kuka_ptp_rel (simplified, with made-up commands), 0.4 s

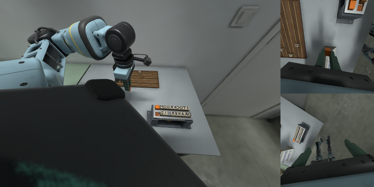R joints 147 35 -74 102 -58 115 -102, 402 -158 394, 0 0 -100, 0 -100 0, 110. L joints 108 80 -67 141 99 -100 8, 324 327 158, 0 1 -100, -80 -60 0, 17. Torso joints 384. Base. Head 50 51. Camera 172 58 480, 41 48 -78, 76 -65 0

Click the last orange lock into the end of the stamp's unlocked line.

R: PTP_REL {A1 0.04, A2 -0.02, A3 0.01, A4 0.03, A5 0.04, A6 0.00, A7 0.06}
L: PTP_REL {A1 5.68, A2 -25.47, A3 -5.24, A4 -3.34, A5 -0.43, A6 -1.71, A7 28.50}
L: GRIP(0.1)
